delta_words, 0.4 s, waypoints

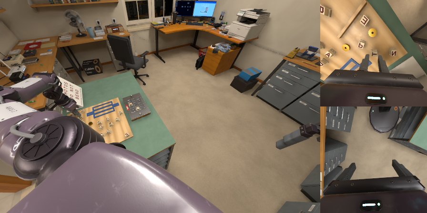R 372 281 70, 0 100 0, -82 0 58, 110. L -573 600 431, 1 100 1, -93 1 36, 26. Base. Head 35 50. Camera 661, 0 77 64, 100 0 0

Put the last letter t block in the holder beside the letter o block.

R right 1 tipaway 0 L left 3 down 8 near 1 ccw 2 B500500500 E496500
